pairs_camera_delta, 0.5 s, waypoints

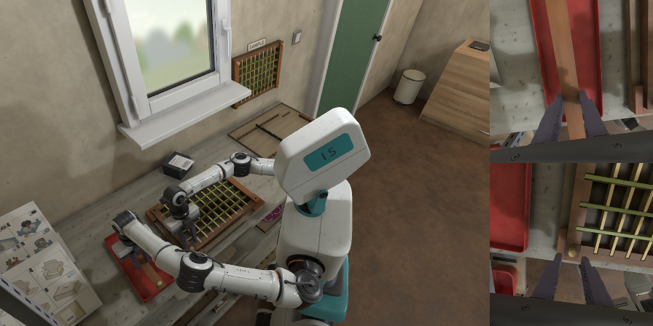R -218 318 1162, 9 80 60, 71 -48 52, 34. L -384 373 1092, -3 72 69, 71 -48 52, 29. Base. Camera 1147, 2 -72 -69

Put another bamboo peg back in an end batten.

R: position x=+1 y=+27 z=+26 rotation rx=+0.0 ry=+0.4 rz=+0.3 | L: position x=+0 y=+0 z=+0 grip=-29 | base forward=+0 left=+0 turn_left=+0.0
